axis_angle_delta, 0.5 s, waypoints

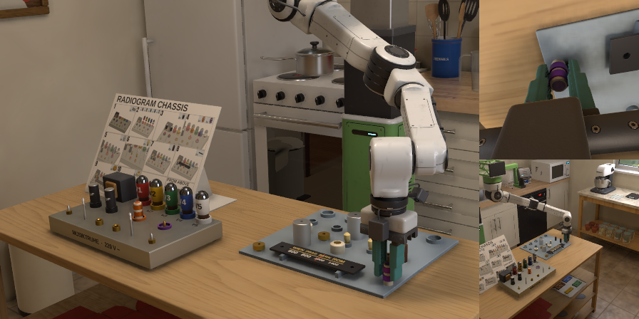R 695 480 36, 0 0 -100, -2 -100 0, 23. Base. Camera 1754 1078 608, -71 -65 -27, -66 75 -5

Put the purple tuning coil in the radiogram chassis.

position: 0.2 -0.8 1.4; rotation: 0.92 -0.29 0.28 0.2; gripper: 1.4
base: 0.0 0.0 0.0
